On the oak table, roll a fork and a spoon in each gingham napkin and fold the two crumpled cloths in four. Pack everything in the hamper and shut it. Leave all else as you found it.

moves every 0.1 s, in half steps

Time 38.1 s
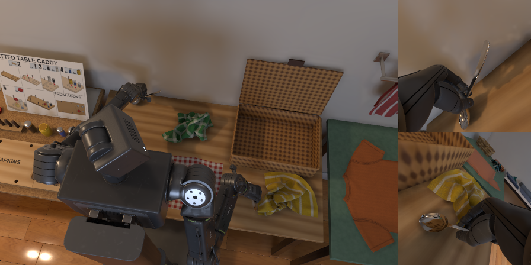C563 R561838346500600500600500495002t512532604i518547606m504547605r490548602l477549592e509785276 L438839468500600500485500401003t513469604i518453605m504453605r490453602l476450592e396778382

R498516500t501503499 L500516500
R500522498i500495500m500498500r500494500l500497500e504500502 L500520500t500499500
R500524498t500501500r500491500l500491500 L500524500
R500526498t500502500i500495499 L500524500
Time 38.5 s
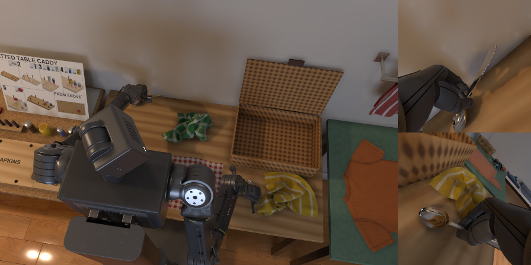C563 R561842346500600500600500495000t513533604i518544606m504545605r489542603l476545593e509785277 L438842468500600500485500401003t513468604i518452605m504453605r490453602l476450592e397777382

R500526498t500501500i499497499 L500526500i500501500
R498526498 L498526500
R498524498 L498524500
R498522498 L500520500
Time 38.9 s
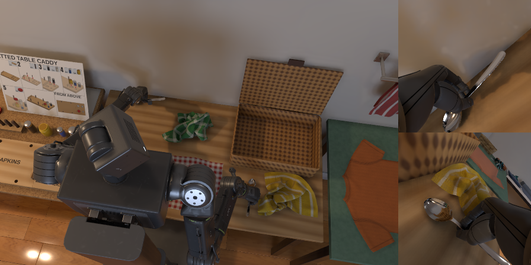C563 R560846346500600500600500495000t513533604i517543606m504545605r490539602l477541592e509786278 L438846468500600500485500401003t513468604i518453606m504453605r490453602l476450592e400777383

R500518498t500501500 L500516502
R500514498t500501500 L500514500
Rt500500501 Lt500500501
Rt500501500
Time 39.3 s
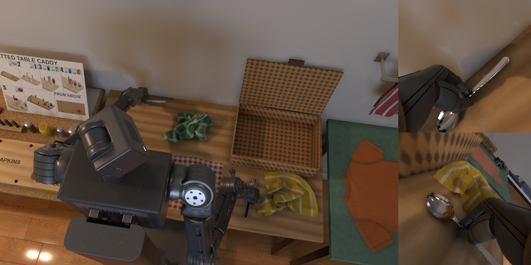C563 R561849346500600500600500495000t512532605i517543606m504545605r490539602l477541592e509786278 L438849469500600500485500401003t513468605i518453606m504453605r490453602l476450592e402776384

Rt500501500
Rt500501499
Lt500500499i500501499
hold
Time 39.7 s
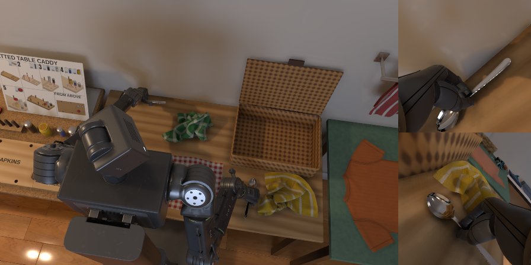C563 R561849346500600500600500495000t512532604i517543606m504545605r490539602l477540592e509786278 L438849469500600500485500401003t513469605i518453605m504453605r490453602l476450592e402776384

Lt500504500i500496500m500496500r500496500l500496500
Rt500500501i500501500 Lt500510500i501489500m500490500r500490500l500491500
Rt500499500m500501500r500501500l500501500 Li500490500r500492500l501493500
Rt500498500i500502500m500502500r500502500l500502500 Li500493500r500493500l500494500
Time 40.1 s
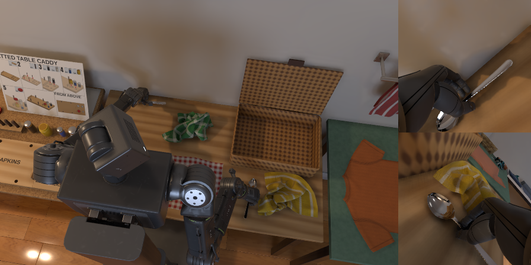C563 R561849346500600500600500495000t512532605i517544606m504545605r490539602l477541592e509786278 L438849469500600500485500401020t512477605i518444605m503444605r490444602l477443592e402776384

Rt500497500i500503500m500503500r500503500l500503500
Rt500497500i500504500m500504500r500504500l500504500 Ll500498500
Rt500492500i500511500m500509500r500515501l500512500
Rt500491500i500512500m500509500r500516500l500516500
